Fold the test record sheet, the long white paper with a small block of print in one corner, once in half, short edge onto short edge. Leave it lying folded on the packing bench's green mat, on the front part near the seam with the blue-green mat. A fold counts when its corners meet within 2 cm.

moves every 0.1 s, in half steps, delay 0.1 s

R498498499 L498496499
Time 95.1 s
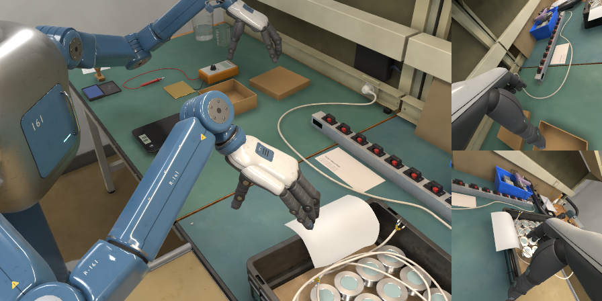C537 R518673425500600500598500478136t521485675i530648677m506649678r482650673l460647646e429649341 L516671612500600500402500522136t521515675i530352677m506351678r482350673l460353646e401675643

hold
Li501500500m501500500r500515502l500503502
Li503500500m502500500r501559491l502531509
Li503500500m503500500r502584458l509576494
Lr503570425l511586454
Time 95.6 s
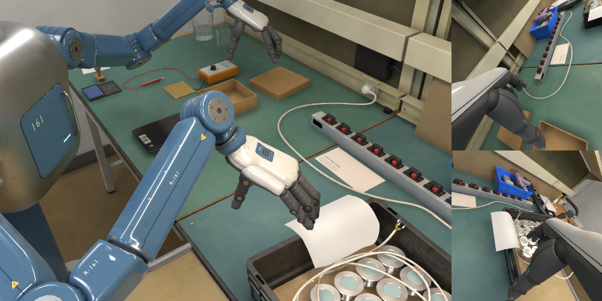C537 R518673425500600500598500478136t521485675i530648677m506649678r482650673l460647646e429649341 L516671612500600500402500522136t521515675i532352677m508351678r483412660l464392655e401675644

Lr502531440l506554436
Lr501506471l501514451
Li501500500r501500495l500498478
Lt505499501i498501500m498501500r501502495l502502497
Lt506498500i497500500m497512501r500501494l501500495
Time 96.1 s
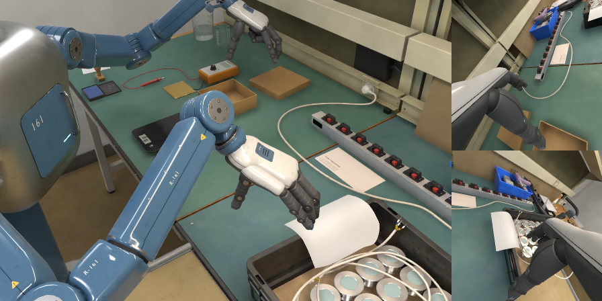C537 R518673425500600500598500478136t521485675i530648677m506649678r482650673l460647646e429649341 L516671612500600500402500522136t522516675i533352677m508351678r486444599l470446588e401675644

Lt505500500i497501500r500501494l501500495
Lt502504499i499501500m499512501r500500494l501500495
Lt500504500i500499500m500510500r500500494l500500495
Lt500503499i500502500m500508499r500500494l500500495
Lt500495501i500502500m500506499r500500495l500500495
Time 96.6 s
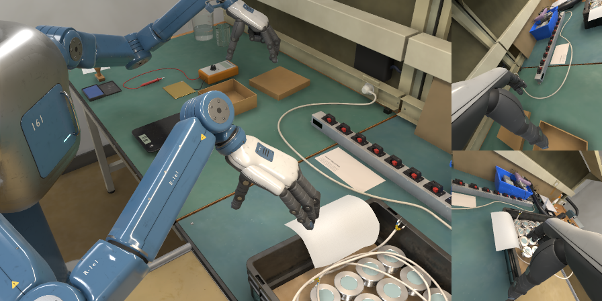C537 R518673425500600500598500478136t521485675i530648677m506649678r482650673l460647646e429649341 L516671612500600500402500522135t527518674i530353677m506370679r486445589l470446580e401675644

Lt501487502i500501500r500501495
Lt501488502i500504501r500501496
Lt501489501i500505501
Lt501489500i500504501
Li500503500
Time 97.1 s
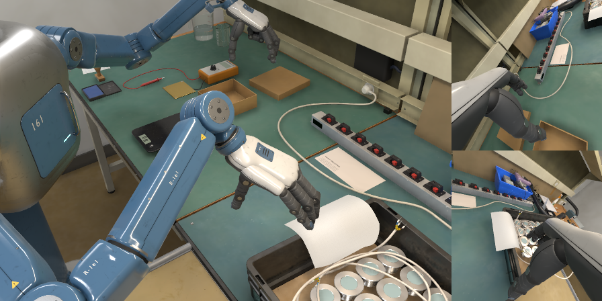C537 R518673425500600500598500478136t521485675i530648677m506649678r482650673l460647646e429649341 L516671612500600500402500522114t529501677i530359678m506372678r486446584l470446577e401675644

Lt501495500i500503500
hold
Li500504500
Li500504500
L493494498i500504500
Li500504500
Li500504500
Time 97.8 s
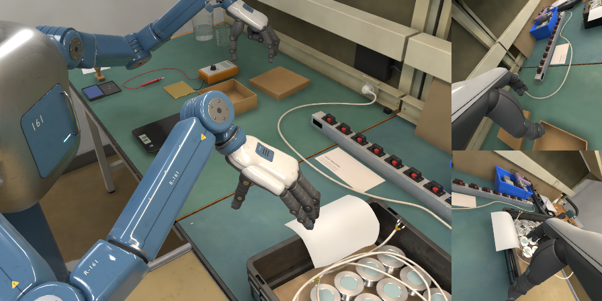C537 R518673425500600500598500478136t521485675i530648677m506649678r482650673l460647646e429649341 L515671612500600500402500522105t529496677i530367678m506372678r486446584l470446577e401675643

Li500504500
Li500504500
hold
Rt521512503i501509497m500504500r500501500
Rt564550497i503525488m500520497r499510497l499502499
Rt583592473i506544472m500537490r497525490l495505497
Rt556620444i506542469m501550478r494544475l489516488
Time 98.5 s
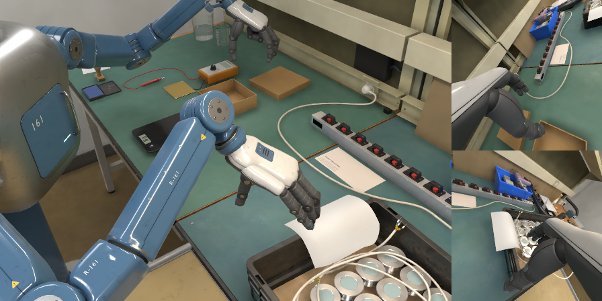C537 R518673425500600500598500478129t568514677i532664670m506663677r482656671l460648645e429649341 L515671612500600500402500522102t529496677i530372678m506372678r486446584l470446577e401675643

Rt500612435i505534469m501545472r495534479l486525477
Rt473571457i503515484m500525482r496527479l489521480
Rt476530482m500511490
Rt490505500i501497503m500494505r499505495l496507492
Rt493492512i502484514m500442530r502468522l499497503
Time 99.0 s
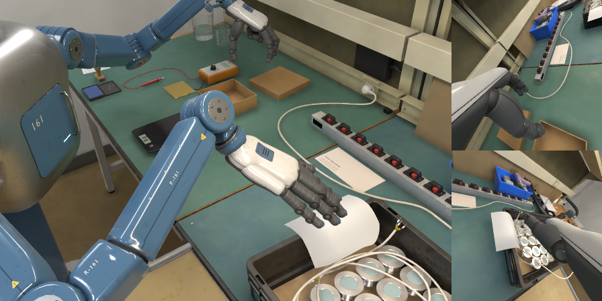C537 R518673425500600500598500478042t585644607i538699643m506715648r475704641l445670627e429649341 L515671612500600500402500522102t529496677i530372678m506372678r486446584l470446577e401675643

Rt486481521i504476519m501368511r506393525l507443525
Rt474474522i503467521m501357445r510357470l520391502
Rt470479514m501410417r508394420l523393449
Rt477489505r504459426l506443429
Rt488495501i500494502l507489457
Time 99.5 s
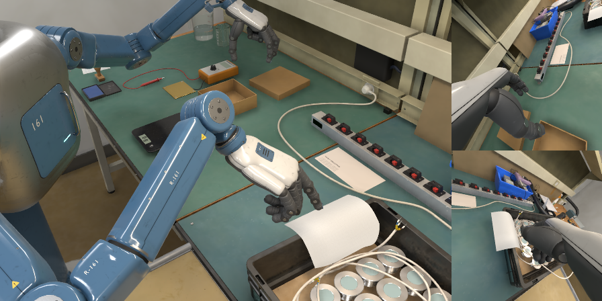C537 R518673425500600500598500478000t553616634i541661671m507555604r486552604l462551607e429649341 L515671612500600500402500522102t529496677i530372678m506372678r486446584l470446577e401675643

Rt497496500m500501492r500501491l505502489
Rt500496501m500502494r500502494l502502495 L499498496
Rt501497500 L512504481500504500500
L529510460502510500500
L545516439502516500500
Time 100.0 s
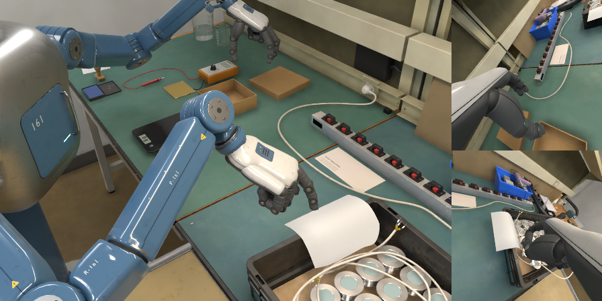C537 R518673425500600500598500478000t547611634i541656672m507557591r486554584l469553578e429649341 L518672609500600500403500524102t529496677i530373678m506372678r486446584l470446577e403672644

Rt499500500 L556520426501518498500
R497498497 L556520426499518496500e547464499
L550518434499516496500e543466498
L545516439499516496500
L545516439499516496500
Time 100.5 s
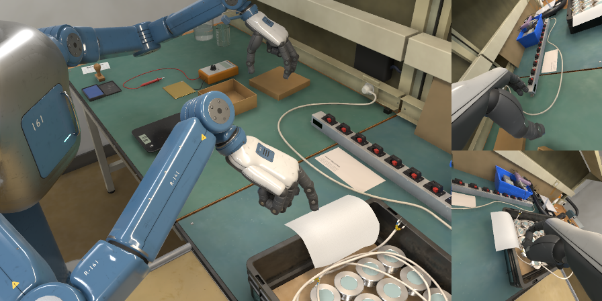C537 R518673425500600500598500478000t546611634i541656672m507557591r486554584l469553578e429649341 L532678592499600503408498539102t529496677i530373678m506372678r486446584l470446577e416662644

L548518437499514496500
L553520431499516494500
R498498499 L557522422499520494500
L562524417499520496500
L564524416501520496500
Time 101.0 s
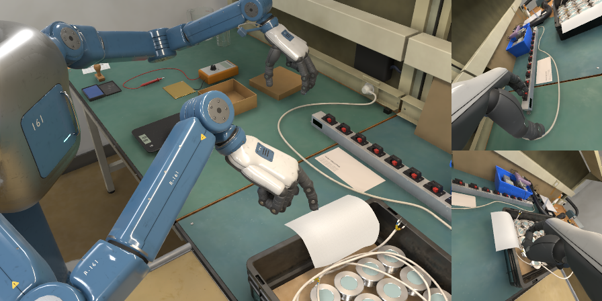C537 R518673425500600500598500478000t546611634i541656672m507557591r486554584l469553578e429649341 L547684574500600503416499553102t529496677i530373678m506372678r486446584l470446577e435670630

R498498499 L564524416501520496500
L562522417501520496500
L562522417501520496500
L562524417501520496500
L560528419499520496500
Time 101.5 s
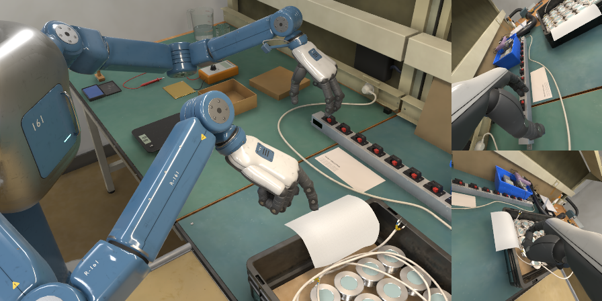C537 R518673425500600500598500478000t546611634i541656672m507557591r486554584l469553578e429649341 L565692552501600504427499568102t529496677i530373678m506372678r486446584l470446577e454674610

L559534422499520496500
L554542427500520494500
L551550430500518494500
L544562437499516496500
L541570442499516496500
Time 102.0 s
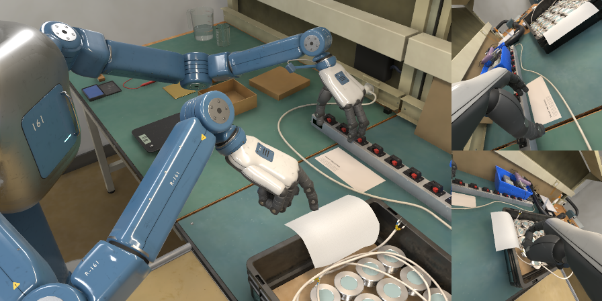C537 R518673425500600500598500478000t546611634i541656672m507557591r486554584l469553578e429649341 L581704533503600503441499580102t529496677i530373678m506372678r486446584l470446577e467675590

L534566453501512496500
L526552463501508496500
L513530476499506496500
hold
hold
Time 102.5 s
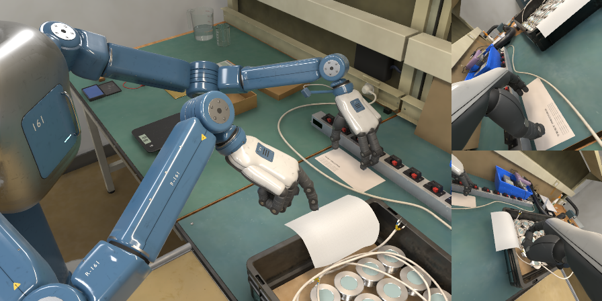C537 R518673425500600500598500478000t546611634i541656672m507557591r486554584l469553578e429649341 L589718523504600503448500586102t529496677i530373678m506372678r486446584l470446577e470676580

hold
L498498499
L500500498
L499502496
L499502494
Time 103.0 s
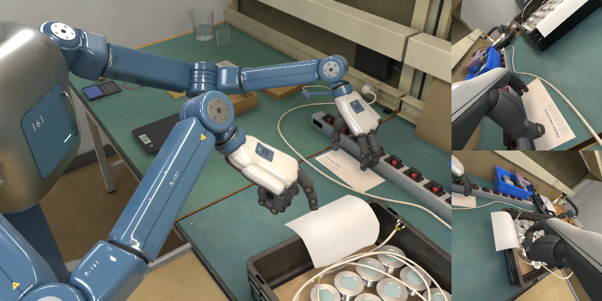C537 R518673425500600500598500478000t546611634i541656672m507557591r486554584l469553578e429649341 L589718524505600503448500585102t529496677i530373678m506372678r486446584l470446577e470677580

L497504495
L497506495
L499506494
L499506494
L499506494
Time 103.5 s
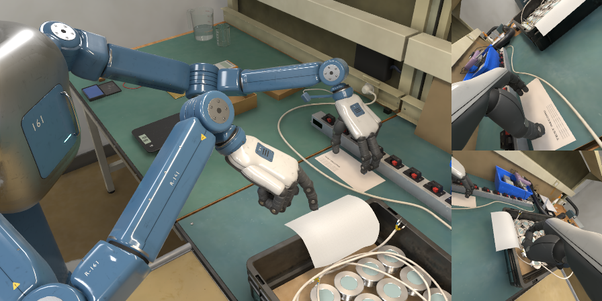C537 R518673425500600500598500478000t546611634i541656672m507557591r486554584l469553578e429649341 L589721522505600503448500585102t529496677i530373678m506372678r486446584l470446577e470678579

L497506495
L497506495
L497506495
L499506496
L499506496
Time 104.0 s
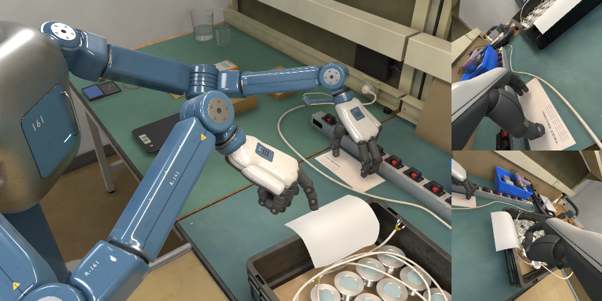C537 R518673425500600500598500478000t546611634i541656672m507557591r486554584l469553578e429649341 L589723521504600503448500585102t530496677i530373678m506372678r486446584l470446577e470678578

L498506499
L498506499
L498506499
L498508499
L496496499
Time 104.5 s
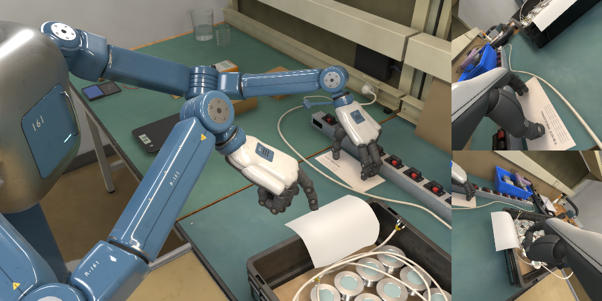C537 R518673425500600500598500478000t546611634i541656672m507557591r486554584l469553578e429649341 L589726521505600502448501585102t530496677i530373678m506372678r486446584l470446577e470679577

Li500499500
hold
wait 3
L498500499
L498502499
hold
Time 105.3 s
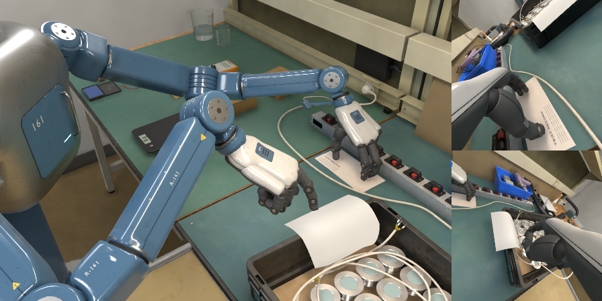C537 R518673425500600500598500478000t546611634i541656672m507557591r486554584l469553578e429649341 L589726521505600502448501585102t530496677i530372678m506372678r486446584l470446577e470679577

L498502500i499500500
Li499500499
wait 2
L496504501t500499500
L496506501i501500501m499500500
Lt499498500
hold
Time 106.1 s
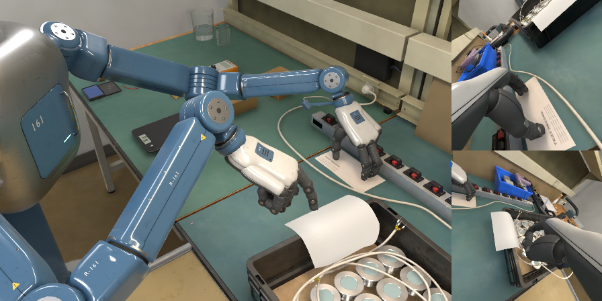C537 R518673425500600500598500478000t546611634i541656672m507557591r486554584l469553578e429649341 L589726521505600503448500585102t530496677i529373678m506372678r486446584l470446577e470679577

hold
Lt502480500i501512500m500509500
Lt501479500
Lt500482500i501510500
Lt499496500i500501500
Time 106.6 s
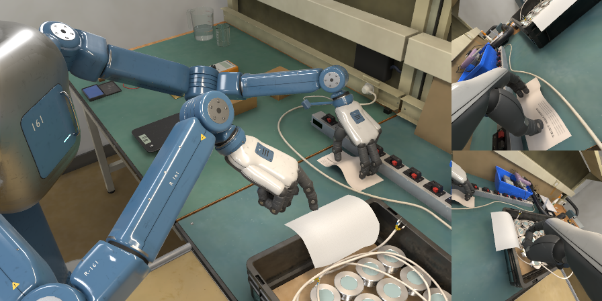C537 R518673425500600500598500478000t546611634i541656672m507557591r486554584l469553578e429649341 L589725521505600503448500585080t530482677i530381678m505381678r486446584l470446577e470679577

Lt499505500i501498500
Lt499508500i501496500
Lt500510500i501493500
hold
hold
Lt500503500i500497500
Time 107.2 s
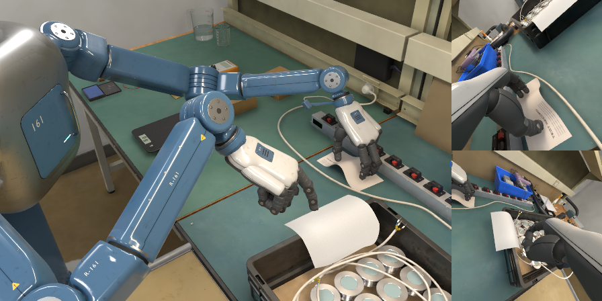C537 R518673425500600500598500478000t546611634i541656672m507557591r486554584l469553578e429649341 L589725521505600502448500585088t530488677i531376678m505381678r486446584l470446577e470679577

Li500504500
Lt500502500i500505500
L496506501t500501500i500507500
Li500508500
L496504501t500499500i500508500
L497502503
L497500503
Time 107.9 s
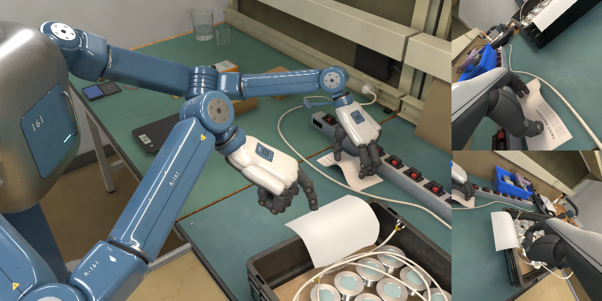C537 R518673425500600500598500478000t546611634i541656672m507557591r486554584l469553578e429649341 L589725520505600502448500585086t530489677i531382678m505381678r486446584l470446577e470679577

L496498501t499494500i500505500
L496496501t499493500i500506500
L496492501i500507499
L498490499i500506499
L498488499t500499500
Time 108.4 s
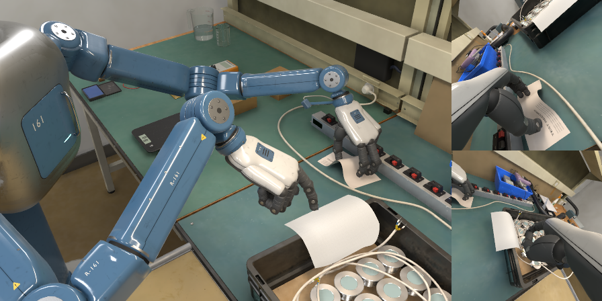C537 R518673425500600500598500478000t546611634i541656672m507557591r486554584l469553578e429649341 L589725521505600503448500585075t529482677i531391677m505381678r486446584l470446577e470679577

L498488499
L498490499
L498490499
hold
hold
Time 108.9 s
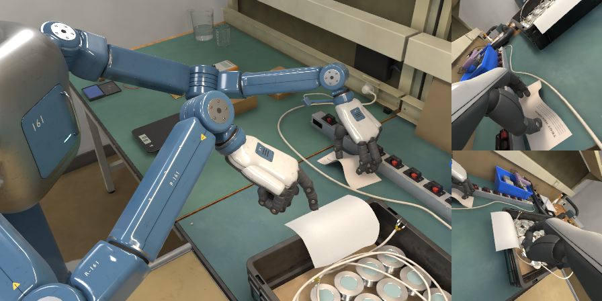C537 R518673425500600500598500478000t546611634i541656672m507557591r486554584l469553578e429649341 L589723521505600503448500585074t529482677i531393677m505381678r486446584l470446577e470678578

hold
Lt501514500i499490501m501491500
Li498489501
Li499489500
Li500490500m500498500
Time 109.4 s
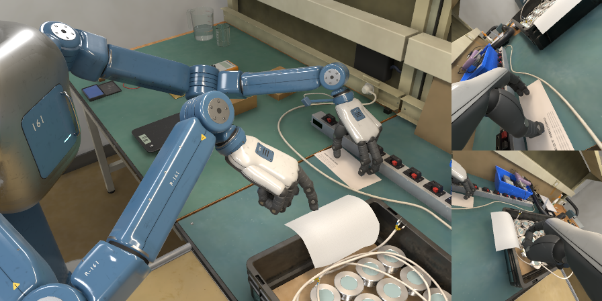C537 R518673425500600500598500478000t546611634i541656672m507557591r486554584l469553578e429649341 L589723521505600503448500585096t530495677i530382678m506373678r486446584l470446577e470678577

Lt500501500i500492500
Li500494500
Li500497500
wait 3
L496496501500502500500
L495496503500504500500
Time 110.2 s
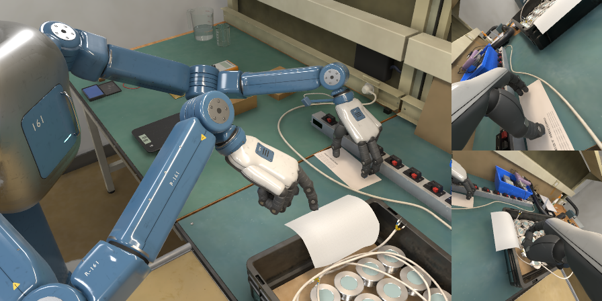C537 R518673425500600500598500478000t546611634i541656672m507557591r486554584l469553578e429649341 L589723521505600503448500585102t530496677i530373678m506372678r486446584l470446577e470678577

L495496505500506498500
L493496506500506498500
L493498506500506500500
L493498506500506500500
L495498505498506500500
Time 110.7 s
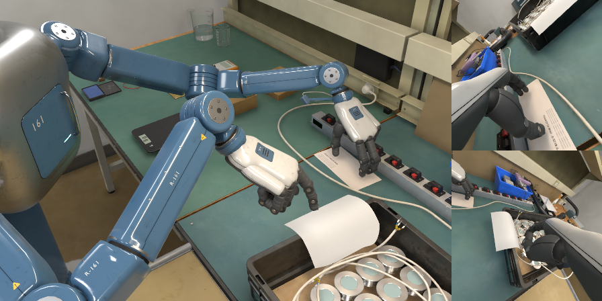C537 R518673425500600500598500478000t546611634i541656672m507557591r486554584l469553578e429649341 L588723522505600502453501588102t530496677i530373678m506372678r486446584l470446577e470678578

L495500505
L497500503500502500500
L497502503500502500500
L496504501500502500500
L496506501
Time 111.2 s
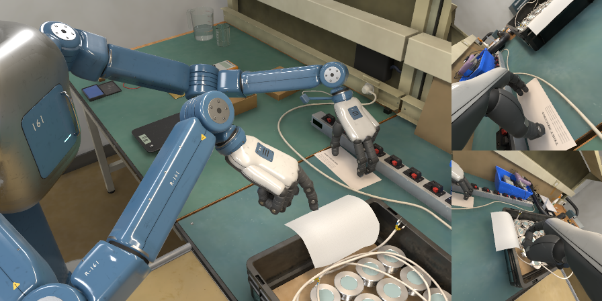C537 R518673425500600500598500478000t546611634i541656672m507557591r486554584l469553578e429649341 L588724524505600501456501590102t530496677i530373678m506372678r486446584l470446577e470678579

L498508499
L498508499
L498496499
Lt500498500
Lt500499500
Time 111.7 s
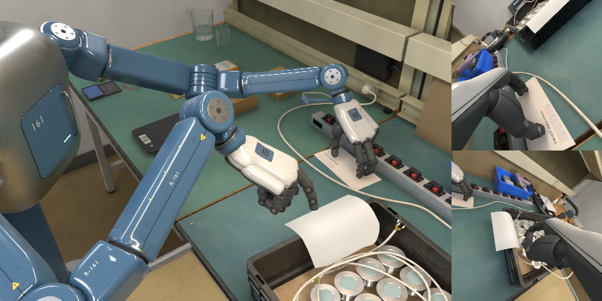C537 R518673425500600500598500478000t546611634i541656672m507557591r486554584l469553578e429649341 L588725524505600502456501590102t530496677i530373678m506372678r486446584l470446577e470678578

hold
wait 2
L496498499
L496500499
L498504499
Lt501500500
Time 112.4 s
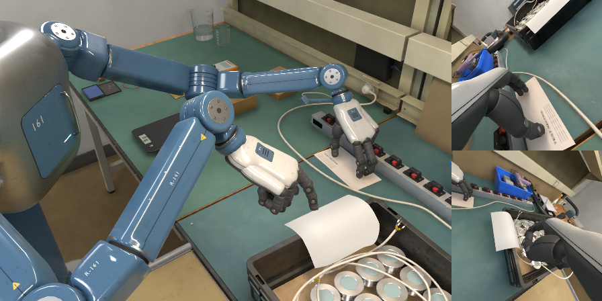C537 R518673425500600500598500478000t546611634i541656672m507557591r486554584l469553578e429649341 L588726524505600501456501590102t529496677i530373678m506372678r486446584l470446577e470678578

Lt501500500
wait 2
L496504499500500500500t502500500
Lt503499500i500499501
Lt501499500
hold
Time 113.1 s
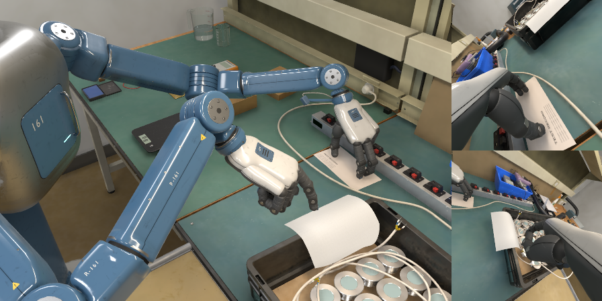C537 R518673425500600500598500478000t546611634i541656672m507557591r486554584l469553578e429649341 L588726524505600502456501590102t530496677i530373679m506372678r486446584l470446577e470678578

L498506499t499500500i500499500
Li500499499
Li500497498
Li500495498
Lt498499500i500496499
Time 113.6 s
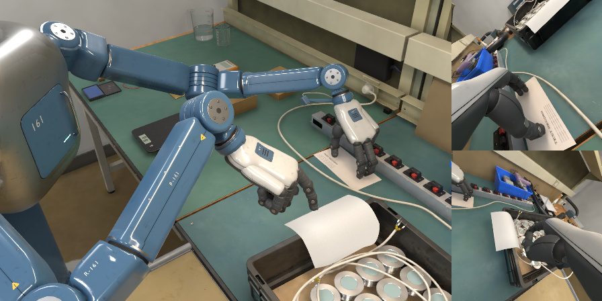C537 R518673424500600500598500478000t546611634i541656672m507557591r486554584l469553578e429649341 L588726523505600502456500590104t530496677i530370677m506373678r486446584l470446577e470678578

L498498499i500501500
Lt498498500i500503501m499499500
Li500503501
Lt501499501i500502501m499499501
hold
Lt501500500i500503500
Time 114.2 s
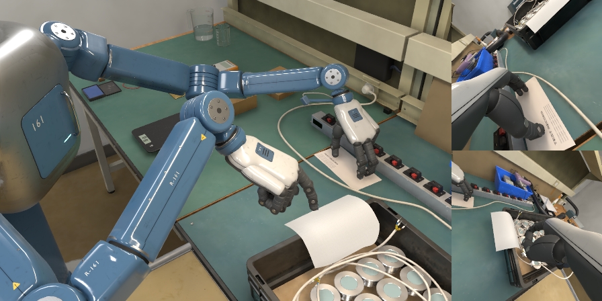C537 R518673425500600500598500478000t546611634i541656672m507557591r486554584l469553578e429649341 L588726523505600502456500590102t529495677i530372678m505372678r486446584l470446577e470678578

L496500501i500501500m501500499
L496502501m502501499
L498502499i500499500m502501499
L498502499t501501500i500499500
Li500498500m499500500
Li500497500
Li501497500
Lt502501500i501497500
